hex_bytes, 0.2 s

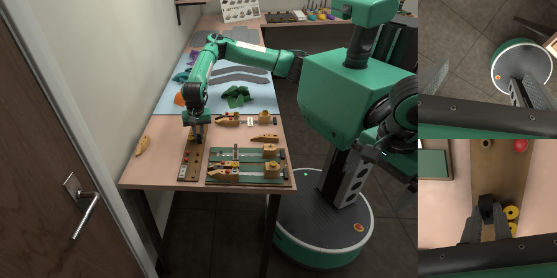R -86 633 806, 0 100 0, -99 0 -11, 17. L 324 433 345, 0 100 0, -37 0 93, 110. Base. Camera 1492, -4 63 78, 100 7 0

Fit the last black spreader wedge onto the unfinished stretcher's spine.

80980B7C0800800800FFF800800800800800800000800800800
